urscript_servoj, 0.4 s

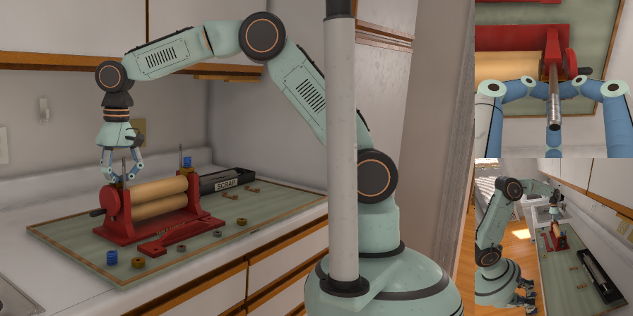R joints -35 29 77 -3 68 -24, 459 326 154, -1 2 -100, 50 86 1, 6, tips 0 -11 131, 10 6 132, -10 5 131. Torso joints 292. Base. Camera -379 868 426, 63 -75 -21, -76 -65 4
servoj([-0.6150, 0.5092, 1.3490, -0.0532, 1.1858, -0.4116])
rq_move(243)
set_thumb([0.000, -0.011, 0.131])
set_index([0.010, 0.006, 0.132])
set_middle([-0.010, 0.005, 0.131])
set_torso([0.292])
set_base([0.000, 0.000, 0.0000])

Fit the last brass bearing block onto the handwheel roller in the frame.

servoj([-0.6165, 0.5083, 1.3536, -0.0531, 1.1835, -0.4098])
rq_move(241)
set_thumb([0.000, -0.013, 0.131])
set_index([0.012, 0.006, 0.132])
set_middle([-0.011, 0.006, 0.131])
set_base([0.000, 0.000, -0.0001])
